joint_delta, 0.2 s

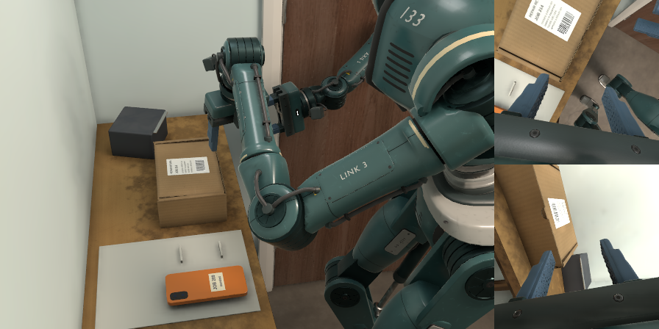R joints -26 59 -28 126 -76 -26 25, 372 -212 894, 91 38 -19, 19 3 98, 60. L joints 52 7 -60 104 51 -103 14, 399 -58 952, 12 -23 -97, -89 -46 1, 70. Torso joints 432. Base. Camera 322 872 1571, 4 -81 -59, -100 -5 0

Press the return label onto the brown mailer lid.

done
